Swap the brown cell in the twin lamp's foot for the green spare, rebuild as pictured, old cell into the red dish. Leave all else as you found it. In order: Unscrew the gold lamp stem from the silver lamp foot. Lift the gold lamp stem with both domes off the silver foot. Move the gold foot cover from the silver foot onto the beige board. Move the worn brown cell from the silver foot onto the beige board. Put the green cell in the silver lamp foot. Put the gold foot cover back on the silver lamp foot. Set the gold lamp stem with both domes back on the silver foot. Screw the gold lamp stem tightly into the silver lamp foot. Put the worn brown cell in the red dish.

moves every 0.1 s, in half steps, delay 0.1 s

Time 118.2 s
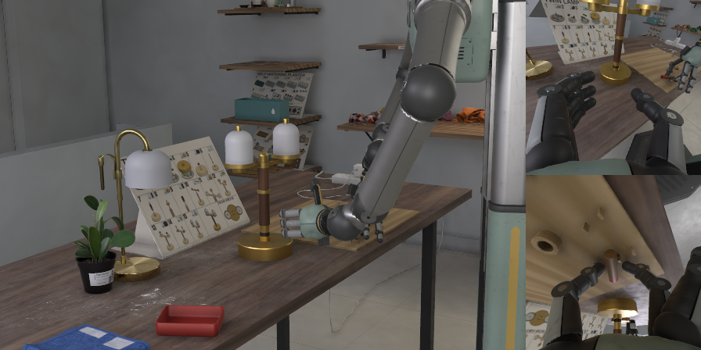C512 R562656779468594489537502407026t500477645i523603629m500521646r477603629e617552853 L521620687463521590593500538053t500536645i523466647m500466647r477466647e576536594

L540466410496484499500
L536470420498486499500
R502506501 L529478438498488499500
L519486462
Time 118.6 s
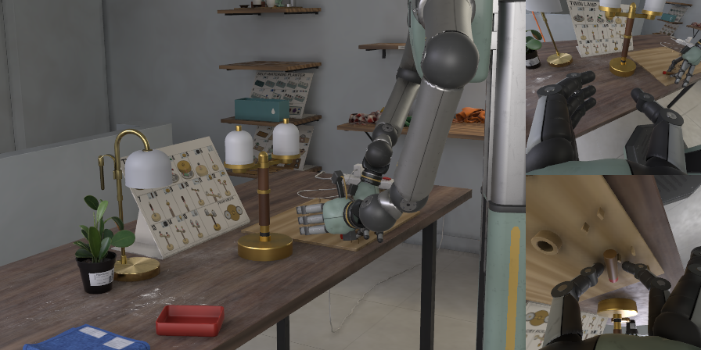C512 R562656779468594489537502407026t500477645i523603629m500520646r477603629e617552853 L529613667453525585587500549053t500536645i523466647m500466647r477466647e583521586

L510492483500498500500
Rm500502502
Rt500501500
hold
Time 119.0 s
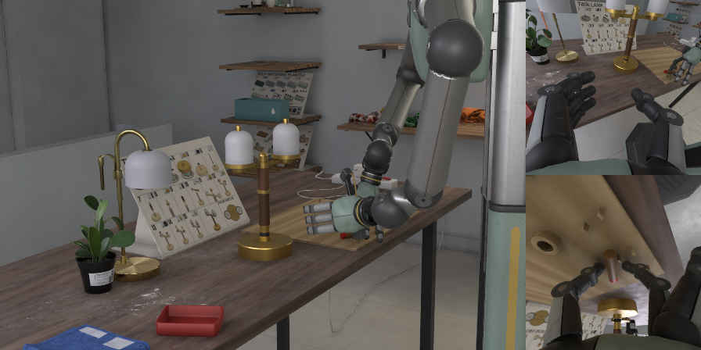C512 R562656779468594489537502407026t500477645i523603629m500520646r477603629e617552853 L532611662451526583586500551053t500536645i523466647m500466647r477466647e584518585

hold
Rm500503502
L501498504
Rm500504502
hold
L501500502
Rm500505501
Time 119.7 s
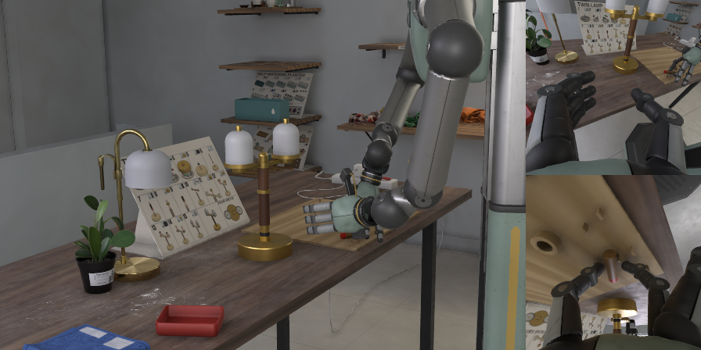C512 R562656779468594488537501407025t500477645i523603629m500520647r477603629e617552853 L532611662451526583586500551053t500536645i523466647m500466647r477466647e584518585

Rt500502500
R502506501
R502500501m500505502
R502498499t500503500m500498501
Rt500505500m500495500
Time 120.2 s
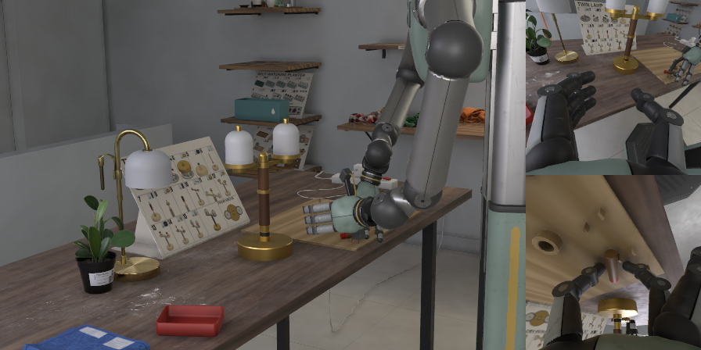C512 R562656780468594489537501407026t500478645i523603629m500522647r477603629e617552853 L532612662451526583586500551053t500536645i523466647m500466647r477466647e584518585

Rt500505500m500494500 L502498501
Rt500505500m500494500
Rt500499500m500494500
Rt500499500m500494500
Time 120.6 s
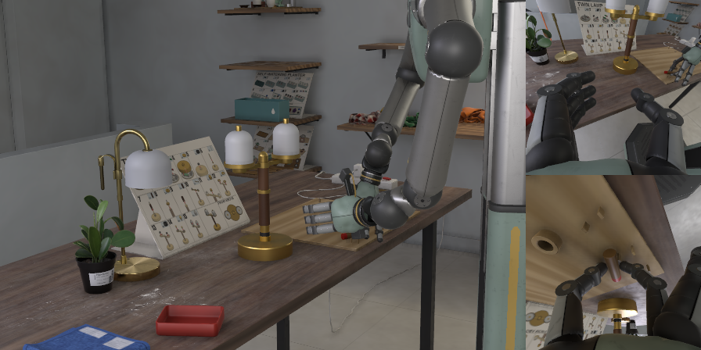C512 R562655779468594489537501407016t500482645i523603629m500516647r477603629e617552853 L532612662451526583586500551053t500536645i523466647m500466647r477466647e584518585

Rt500503499m500495498r500499501
R502500501t500511496i500496504m500488494r500496503
Rt500517493i500494505m500481490r500494505
Rt500514495i500494505m500485493r500494505
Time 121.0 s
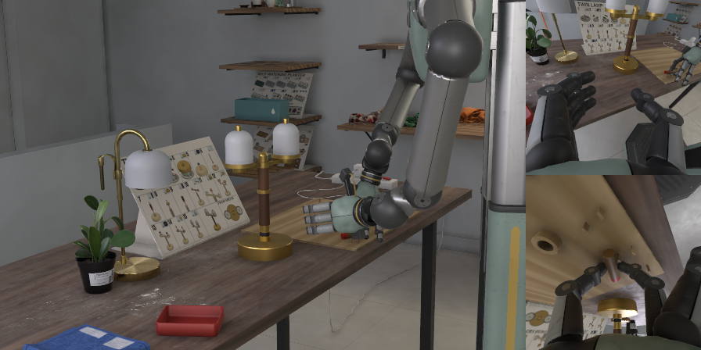C512 R562656779468594489537501407013t500482645i523602630m500513646r477601631e617552853 L532612662451526583586500551053t500536645i523466647m500466647r477466647e584518585

Rt500508498i500494505m500491497r500494505
Ri500494505r500494505
Ri500493505r500493505
R502492499t500508497i500493505r500493505
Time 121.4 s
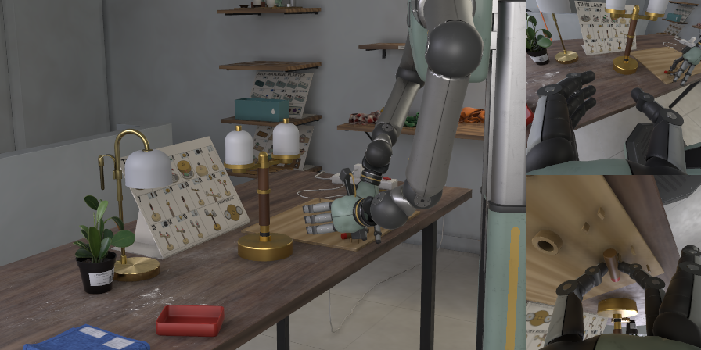C512 R562655779468594489537501407013t500483645i523595636m500514646r477594636e617552853 L532612662451526583586500551053t500536645i523466647m500466647r477466647e584518585

R502482499r500493504
R502466501i500495503r500493504
R502454501
R501450502m500490496r500494503
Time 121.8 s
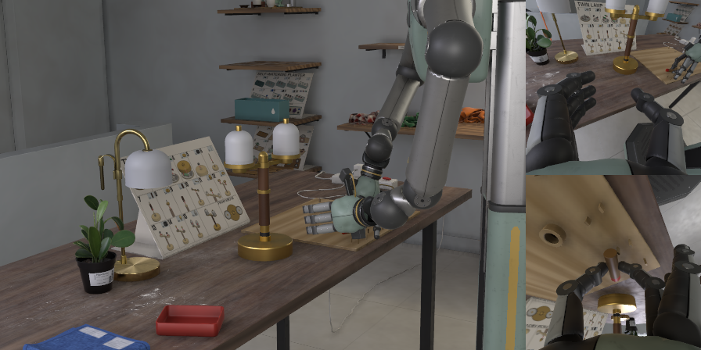C512 R562650779468594489537501407013t500484645i523588641m500514647r477586641e617550854 L532612662451526583586500551053t500536645i523466647m500466647r477466647e584518585

R500452500i500497502r500495503
R501462502
R501476502i500497501r500496502
R502490501i500499500r500498501
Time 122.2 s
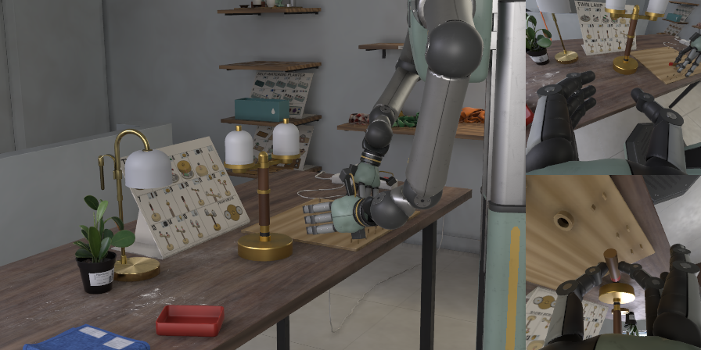C512 R562641780468594489537501407013t500484645i523585643m500514647r477581644e617546857 L532612662451526583586500551053t500536645i523466647m500466647r477466647e584518585

R502496499
Ri500497501r500499500
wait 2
Ri500496502r500499500
R502500501
hold
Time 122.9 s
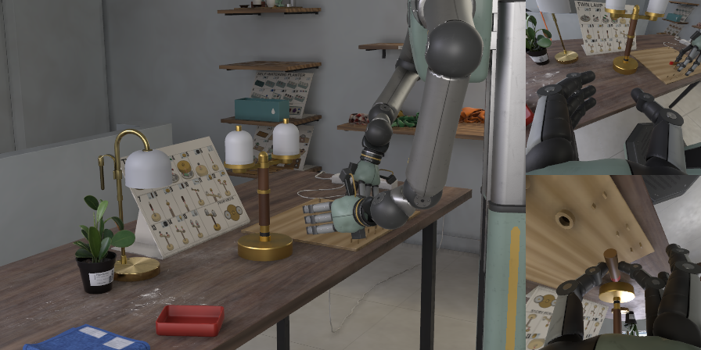C512 R562640779468594489537501407013t500484645i523580644m500514647r477578645e617545858 L532612662451526583586500551053t500536645i523466647m500466647r477466647e584518585

hold
R494494487500506500500
R487486466500514500500
R475478438499524498500
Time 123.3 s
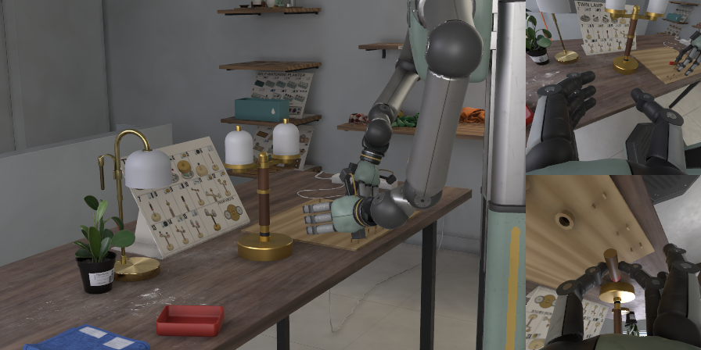C512 R561640778468594489535501406013t500484645i523577645m500514647r477577645e617546857 L532612662451526583586500551053t500536645i523466647m500466647r477466647e584518585

R465474416498532499500
R460474405498536501500t500508497m500489496
R459480403498538501500t500507497m500490496
R461488401498540501500t500508497m500489496
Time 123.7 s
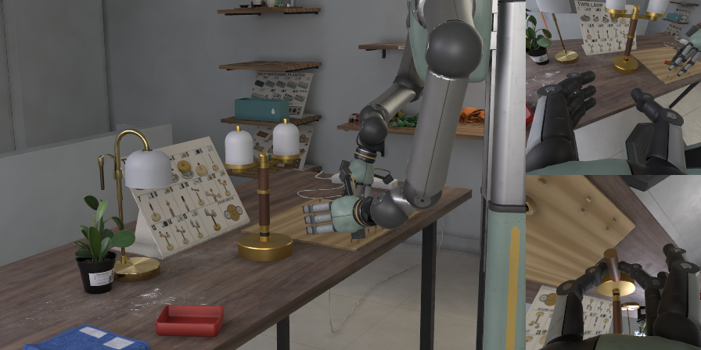C512 R554635762467594495514500401013t500484645i523577645m500514647r477577645e613562842 L531612662451526583586500551053t500536645i523466647m500466647r477466647e584518585

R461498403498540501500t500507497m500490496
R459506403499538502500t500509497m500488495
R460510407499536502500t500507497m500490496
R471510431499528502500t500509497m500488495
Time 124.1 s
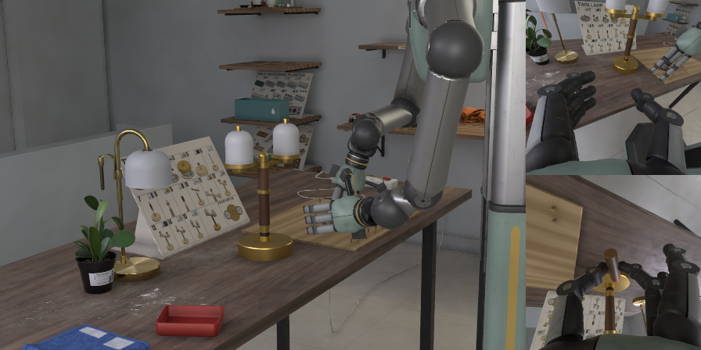C512 R545635740467594503484498401012t500484645i523577645m500514647r477577645e604576819 L532612662451526583586500551053t500536645i523466647m500466647r477466647e584518585

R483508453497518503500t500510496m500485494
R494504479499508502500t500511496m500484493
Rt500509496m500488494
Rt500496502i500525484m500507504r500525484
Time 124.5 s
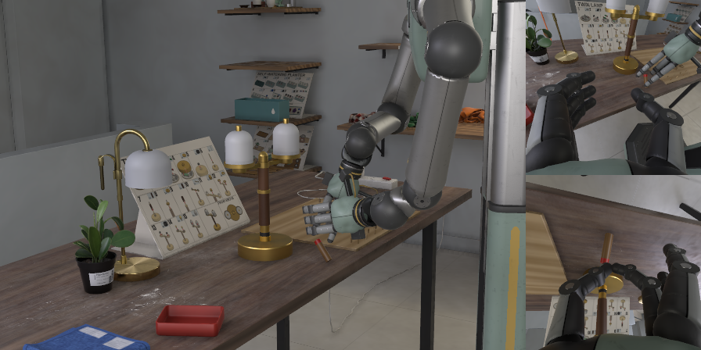C512 R540637729466594508469497405000t500490643i523577645m500504643r477577645e595578808 L531612662451526583586500551053t500536645i523466647m500466647r477466647e584518585

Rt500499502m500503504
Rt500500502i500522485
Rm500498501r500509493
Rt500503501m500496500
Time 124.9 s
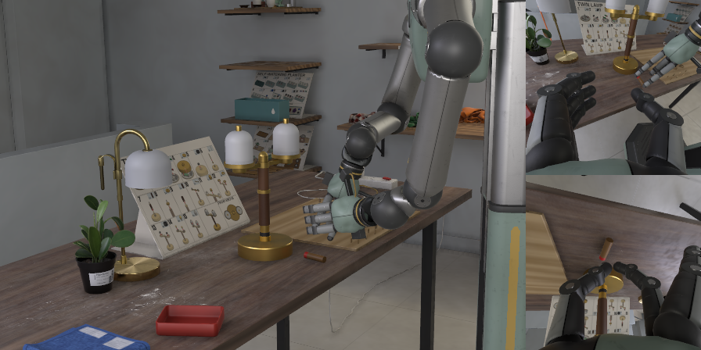C512 R540637729466594508469497405001t500489644i523600632m500508646r477599632e594578808 L532612662451526583586500551053t500536645i523466647m500466647r477466647e584518585

R501500502500502500500t500497500m500505500
R497506505500508500500t500493500m500509500
R493514506500514500500t500489500m500513500
R490526509501524498500t500489500m500512500
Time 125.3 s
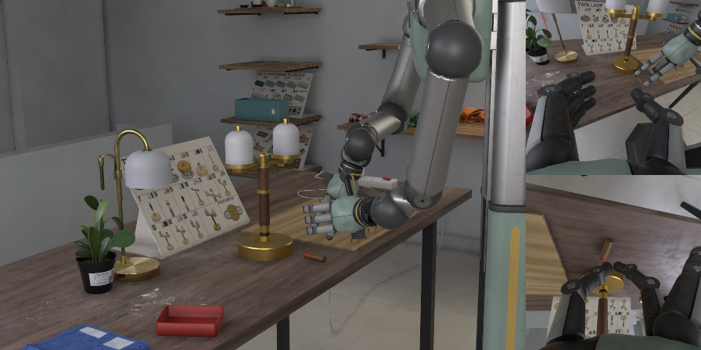C512 R540637729467594509467497406003t500488645i523603629m500509646r477603629e594578807 L532612662451526583586500551053t500536645i523466647m500466647r477466647e584518585

R487534512503532497500
R483538515503536497500
R483538515504534499500
R487538512502528499500
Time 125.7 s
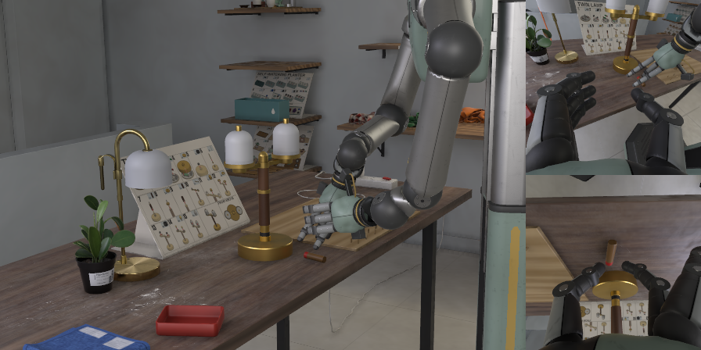C512 R537645732471594517447500415024t500478645i523603629m500521646r477603629e593579802 L532612662451526583586500551053t500536645i523466647m500466647r477466647e584518585

R490536509502522499500
R493534506502516499500
R497532505500510500500
R501528502
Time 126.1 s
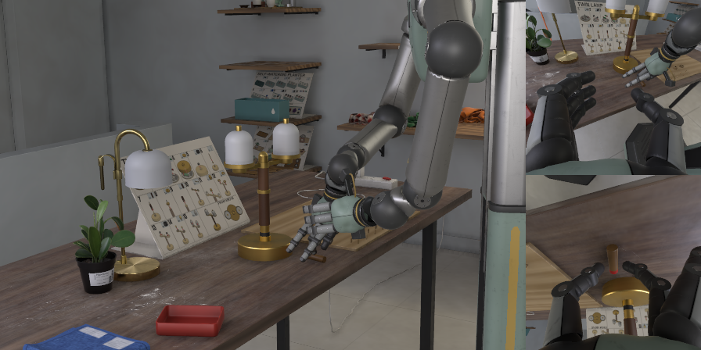C512 R534653734476594524433502426026t500477645i523603629m500521646r477603629e591579797 L532612662451526583586500551053t500536645i523466647m500466647r477466647e584518585

R502524501
R502518501
R502510501
hold
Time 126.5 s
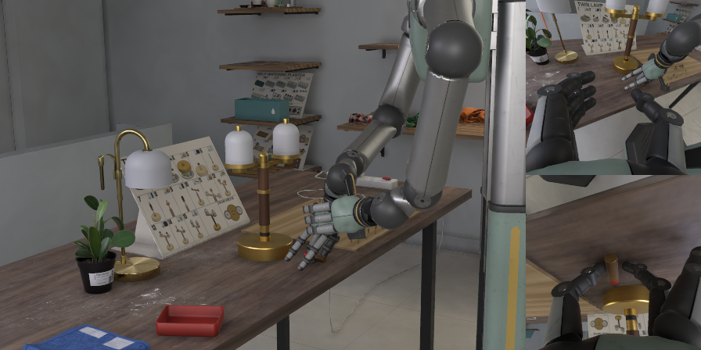C512 R534658733476594524431501427025t500477645i523603629m500520646r477603629e590579796 L532612662451526583586500551053t500536645i523466647m500466647r477466647e584518585

hold
R503504503
R503500503
R505498503t500504500m500497501
hold
Rt500504500
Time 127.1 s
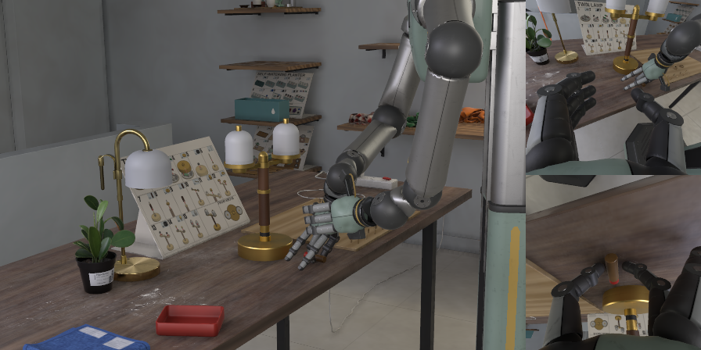C512 R534658733476594524432501427024t500478645i523603629m500520646r477603629e590579796 L531612662451526583586500551053t500536645i523466647m500466647r477466647e584518585

Rt500504500m500495500
Rt500504500m500495500
R501500502t500504500m500495500
Rt500504500m500495500
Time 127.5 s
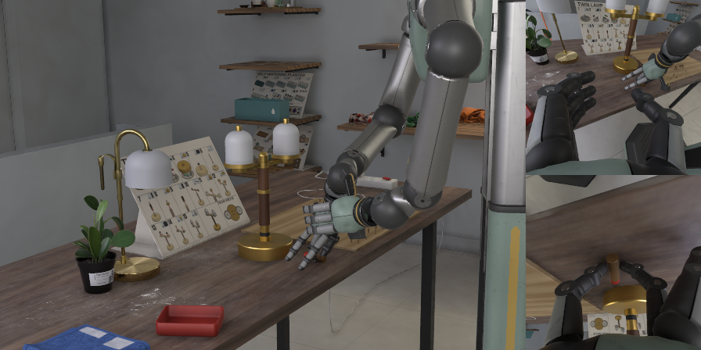C512 R534658734476594524432501427016t500483645i523603629m500516647r477603629e590579796 L532612662451526583586500551053t500536645i523466647m500466647r477466647e584518585

Rt500502499m500495498r500499501
Rt500508497i500497502m500486494r500495504
Rt500514494i500494505m500478489r500494505
Rt500513494i500494505m500481491r500494505
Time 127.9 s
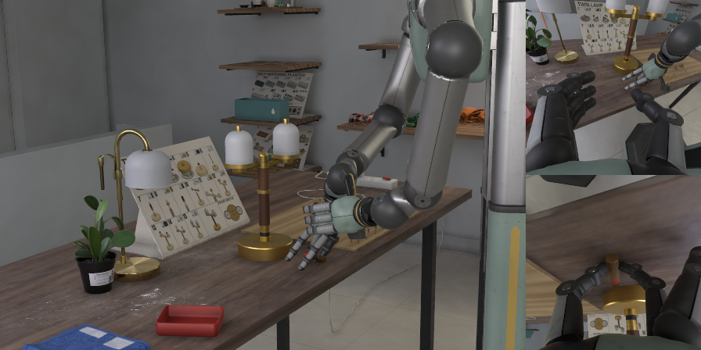C512 R534658734476594524432501427013t500483645i523601630m500514646r477600631e590579796 L532612662451526583586500551053t500536645i523466647m500466647r477466647e584518585

Rt500508497i500494505m500489496r500494505
R502496501t500506498i500494505m500492497r500494505
R502488501i500493505r500493505
R501474502i500493505r500493504
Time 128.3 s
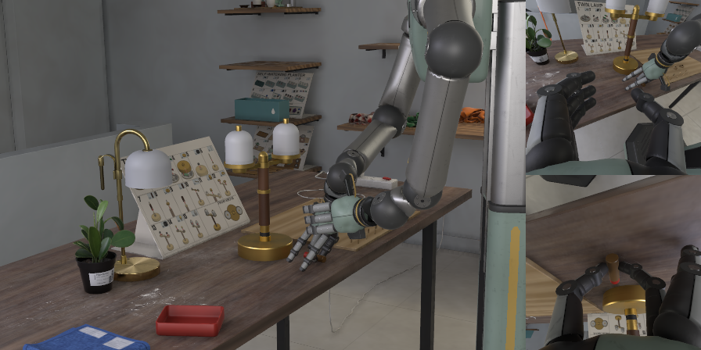C512 R534657734476594524432502427013t500484644i523594636m500514646r477594636e590579796 L532612662451526583586500551053t500536645i523466647m500466647r477466647e584518585

R501460502i500494504r500494504
R502450501i500494504r500493504
R502446499r500493504
R502456499
